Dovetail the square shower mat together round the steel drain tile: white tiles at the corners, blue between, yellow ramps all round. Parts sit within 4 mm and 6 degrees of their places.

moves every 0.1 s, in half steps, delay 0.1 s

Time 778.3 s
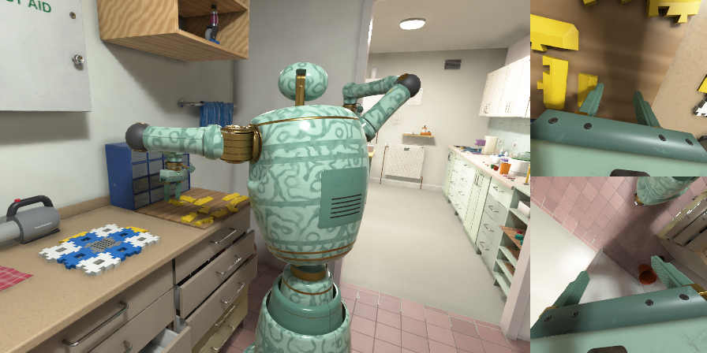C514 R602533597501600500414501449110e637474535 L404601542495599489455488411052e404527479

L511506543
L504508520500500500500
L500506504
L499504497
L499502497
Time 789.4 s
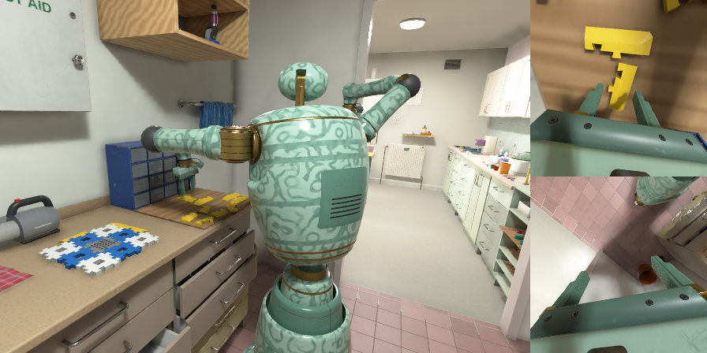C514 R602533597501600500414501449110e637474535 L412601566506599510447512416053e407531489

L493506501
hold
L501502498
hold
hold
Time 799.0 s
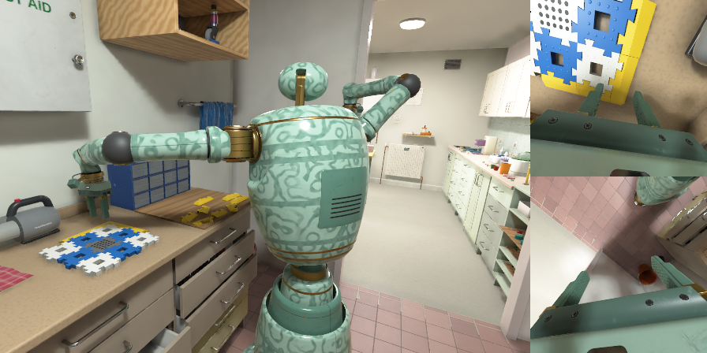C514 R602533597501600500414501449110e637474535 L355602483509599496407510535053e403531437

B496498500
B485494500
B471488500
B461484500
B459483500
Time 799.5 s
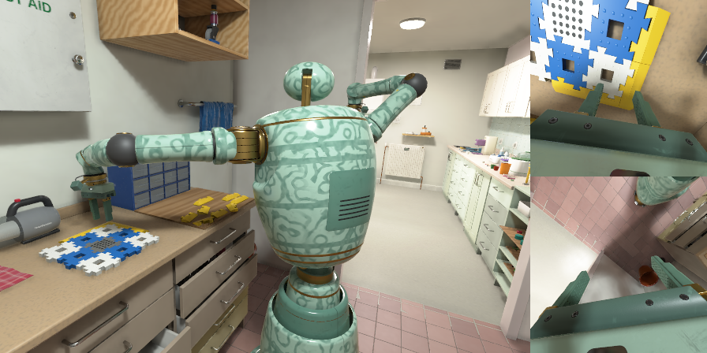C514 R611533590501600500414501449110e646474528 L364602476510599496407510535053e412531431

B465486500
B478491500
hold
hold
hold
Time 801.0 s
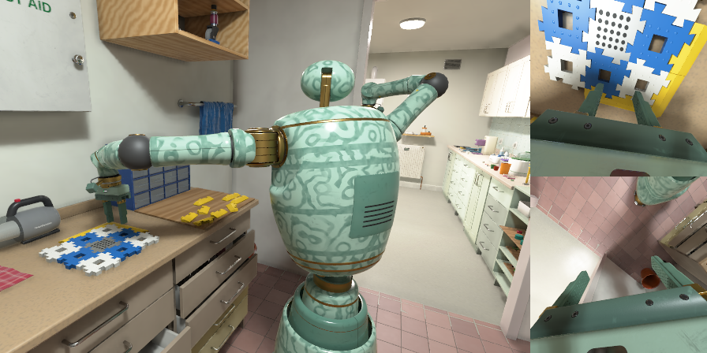C514 R620533584501600500414501449110e655474521 L380601475509600496406509534053e421531423

L576498566503486508500
L579498567503484508500
L581498568503484508500
L578500569503484508500
L580500570503484508500
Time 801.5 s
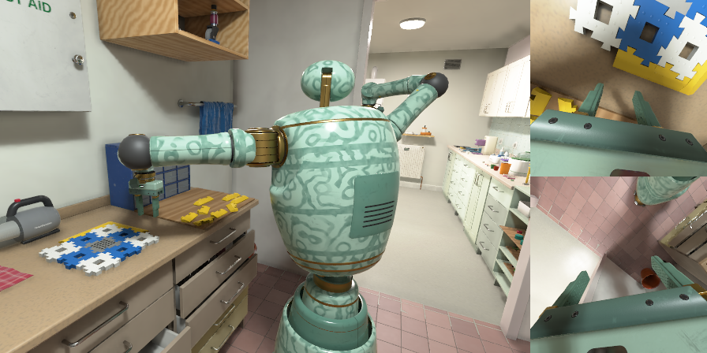C514 R620533584501600500414501449110e655474521 L400601493500600500402501520053e421531425

L579500567501484507500e490496546
L579498567501484507500
L578498569502484510500
L579500567500484509500
L579500567501484507500
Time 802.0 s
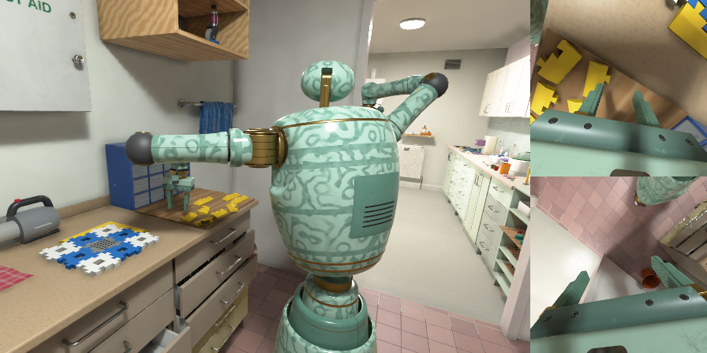C514 R620533584501600500414501449110e655474521 L422601512492600500400492505053e418531441

L576500566501486507500
L570500559501488507500
L552502544501492503500
L534506527
L515508511
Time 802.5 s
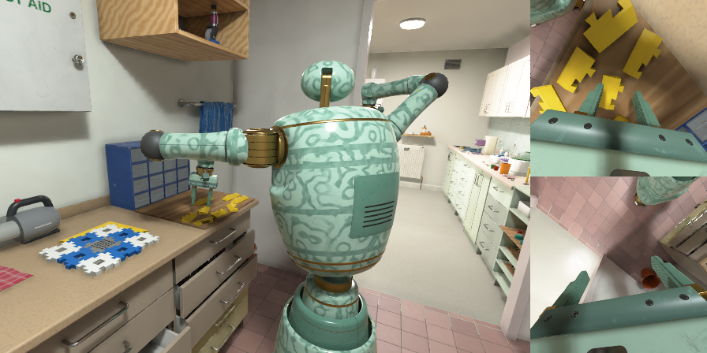C514 R620533584501600500414501449110e655474521 L438602525488599499401488496053e420531459

L504508502500500500500
L500504500
L500502500
hold
hold
hold
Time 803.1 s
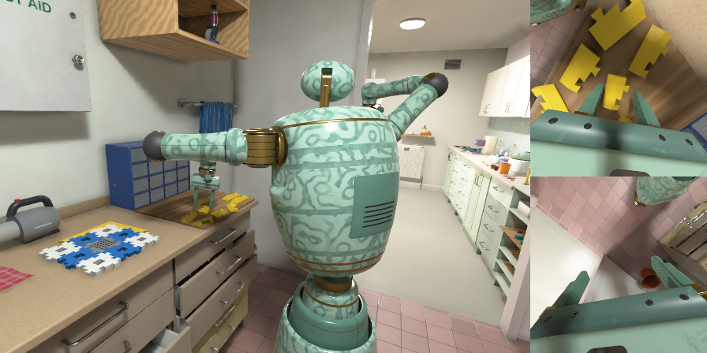C514 R620533584501600500414501449110e655474521 L438603526488599499401488496053e420532460

L500508500
L499520502
L499524502500498500500
L500522500
L501518498
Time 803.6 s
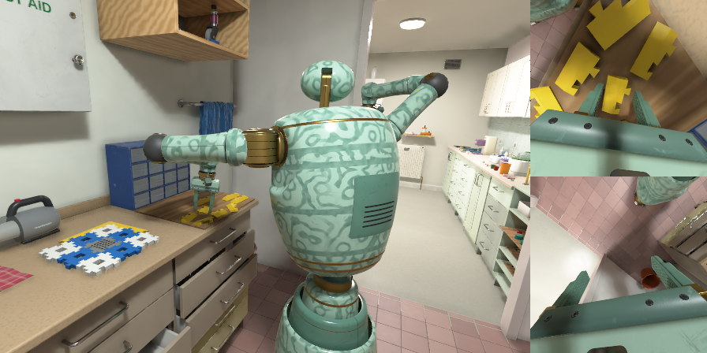C514 R620533584501600500414501449110e655474521 L438608526488599499401488495053e420534460

L500516500
hold
L498506499500500500485
hold
hold
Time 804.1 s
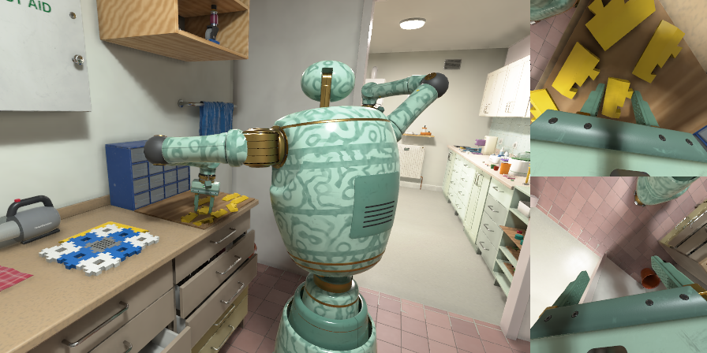C514 R620533584501600500414501449110e655474521 L438609526488599500401488495044e420535460

L499504497
hold
L499504497499500502493
L499504497499500502504
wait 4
L499482497500500500500
L497462492
L488454464502504501500
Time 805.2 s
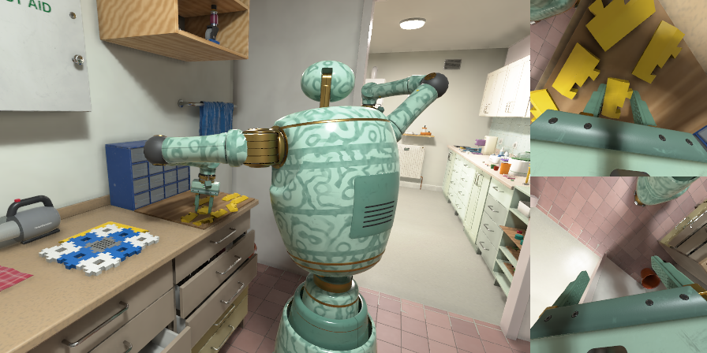C514 R620533584501600500414501449110e655474521 L438607526488599500401488495044e420533459

L481460432500508500500
L472474412500512500500
L467488404498516499500
L466496401498518499500
L467498399500516500500
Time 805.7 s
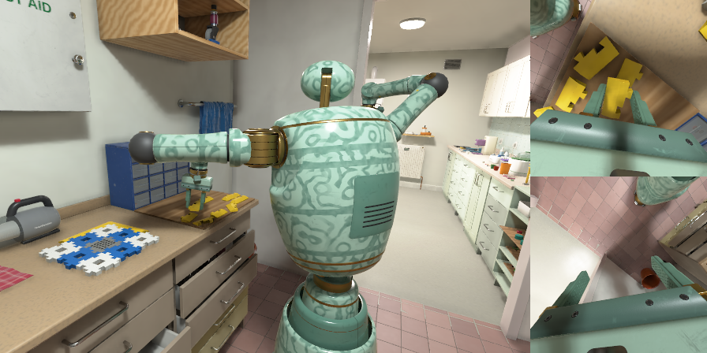C514 R620533584501600500414501449110e655474521 L431600506488599502401488506044e419531433

L467500399500516500500
L468500402498516499500
L468502402498516499500
L466500401499516502500
L467500399499518502500
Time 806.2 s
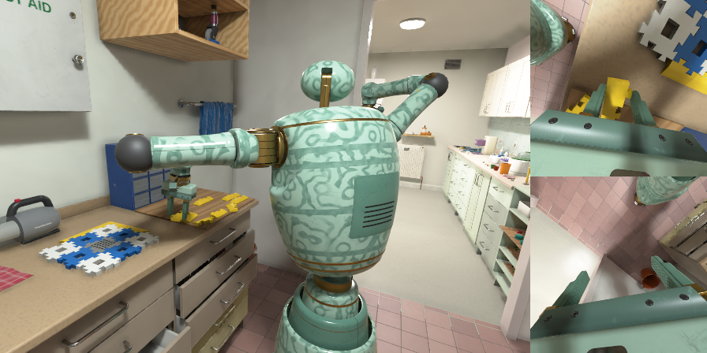C514 R620533584501600500414501449110e655474521 L422600479488599503403488521044e430529403

L468502402500518500500e563494410
L470508407500514500500e563500425
L472516417500512500500e555502442
L479522440
L488524468
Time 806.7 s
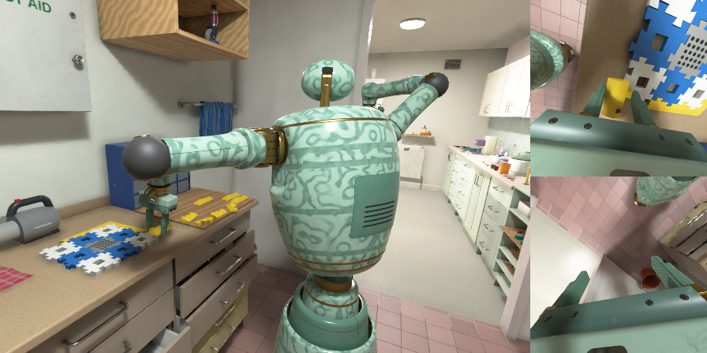C514 R620533584501600500414501449110e655474521 L414602455489599505407488534044e444528385

L495518487
L500510496
L500504500
L500502500500502500500
hold
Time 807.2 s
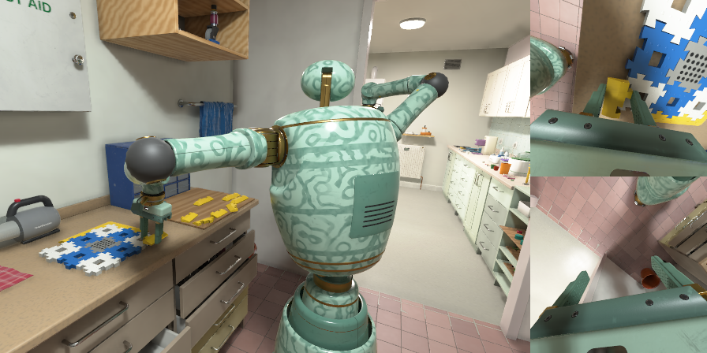C514 R620533584501600500414501449110e655474521 L413606452488599505407488534044e445528385

L500500500500500500500
hold
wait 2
L499504497499500502500
L498508495497500503500
L500506496
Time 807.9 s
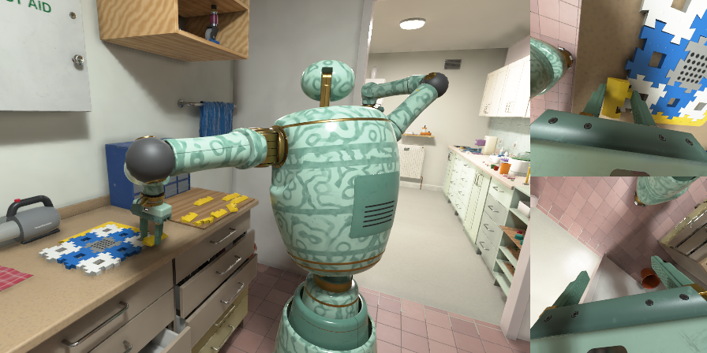C514 R620533584501600500414501449110e655473521 L412607451488599504407487535044e444528386

L501504498
L500504500
hold
L500504500
L500506500
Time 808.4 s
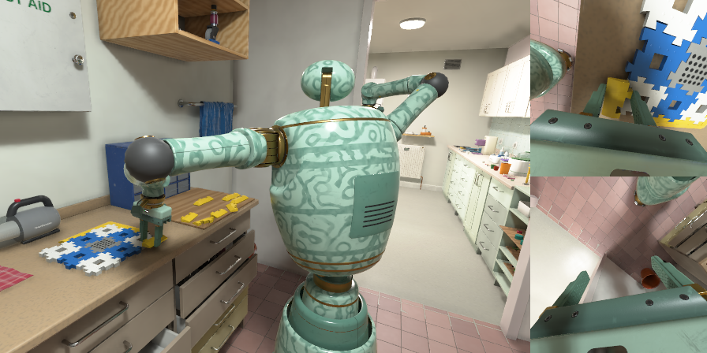C514 R620533584501600500414501449110e655474521 L412608451487599503407487535044e444528386

hold
hold
L501500498
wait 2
L500502500
L500506500500500500510
L500504500500500500509
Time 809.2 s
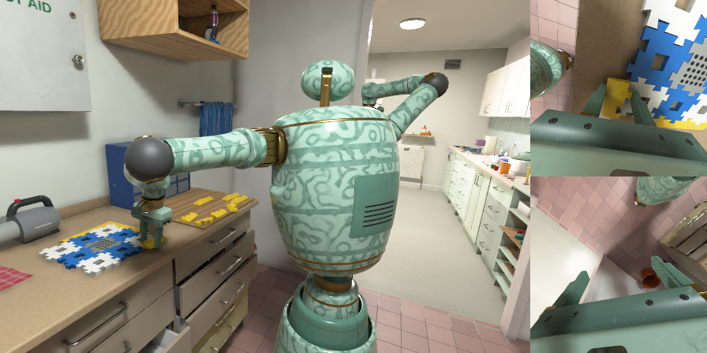C514 R620533584501600500414501449110e655474521 L412609451487599503407487535044e443528386

hold
hold
hold
L501492498
L501486498
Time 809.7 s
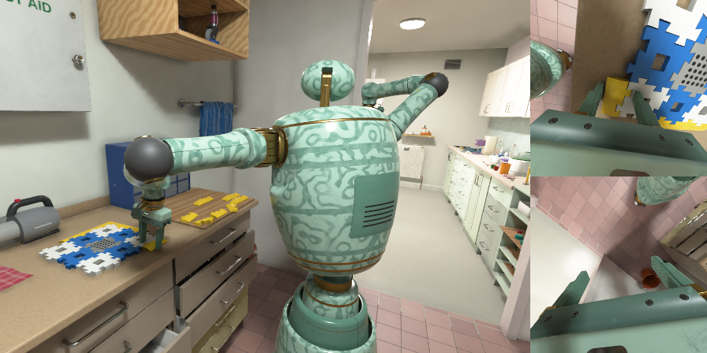C514 R620533584501600500414501449110e655474521 L412609451487599503407487535053e444528386

L503486499
L500492500
hold
L500498500
hold
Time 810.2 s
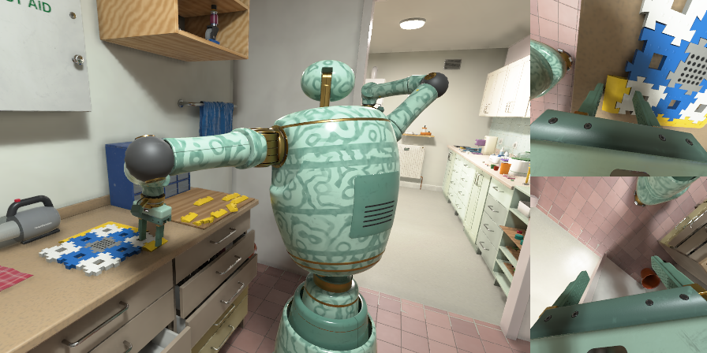C514 R620533584501600500414501449110e655474521 L412607451487599503407487535053e444527386

hold
L503486508
L506472520500498500500e492502507
L512470545500496500500e476504524
L519476568500494500500e457506546
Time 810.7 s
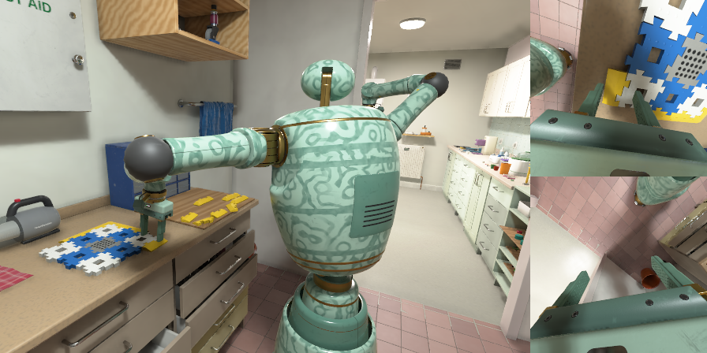C514 R620533583501600500414501449110e655473521 L414603456487599503407487533053e442528388

L523486585500492500500
L525490593500492500500
L527496594501492498500
L527498594501490498500
L525500593502490501500
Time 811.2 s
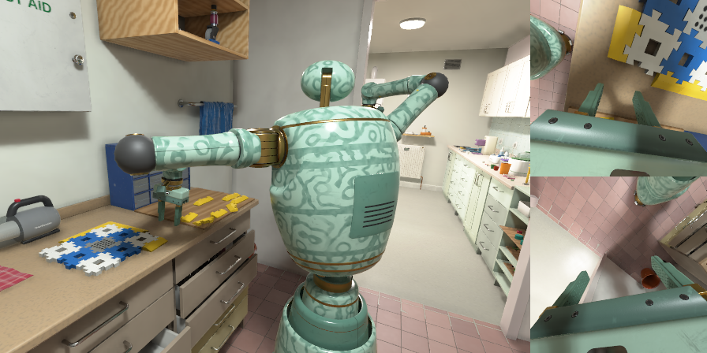C514 R620533584501600500414501449110e655474521 L421601481488599502404488526053e427529409

L525500593502490501500
L525498589501492498500
L523498579501494498500
L515502558e487496562
L510506535502498501500
